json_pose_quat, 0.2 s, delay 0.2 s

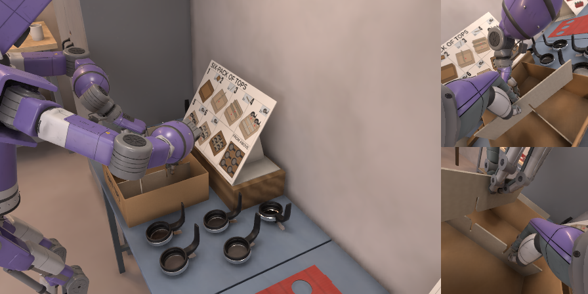R 447 -259 64, -4 -1 -100, 18 98 -1, 0, tips 15 37 124, 21 51 126, 4 51 126, -13 50 122. L 352 -214 163, 1 -5 -100, -79 61 -4, 0, tips 16 -38 124, 21 -52 126, 4 -51 125, -13 -49 122. Base. Camera -193 -1174 859, 59 61 -54, 72 -69 0
{"right": {"position": [0.447, -0.259, 0.064], "rotation": [0.018, -0.092, -0.996, 0.005], "gripper": 0.000, "thumb": [0.015, 0.037, 0.124], "index": [0.021, 0.051, 0.126], "middle": [0.004, 0.051, 0.126], "ring": [-0.013, 0.050, 0.122]}, "left": {"position": [0.352, -0.214, 0.163], "rotation": [0.006, 0.440, -0.897, 0.027], "gripper": 0.000, "thumb": [0.016, -0.038, 0.124], "index": [0.021, -0.052, 0.126], "middle": [0.004, -0.051, 0.125], "ring": [-0.013, -0.049, 0.122]}, "base": [0.000, 0.000, 0.000]}

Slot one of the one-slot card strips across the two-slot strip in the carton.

{"right": {"position": [0.447, -0.259, 0.063], "thumb": [0.016, 0.048, 0.121], "index": [0.020, 0.045, 0.124], "middle": [0.004, 0.049, 0.124], "ring": [-0.012, 0.049, 0.122]}, "left": {"position": [0.346, -0.212, 0.141], "rotation": [0.001, 0.549, -0.835, 0.029], "thumb": [0.016, -0.047, 0.121], "index": [0.021, -0.046, 0.124], "ring": [-0.013, -0.048, 0.122]}}
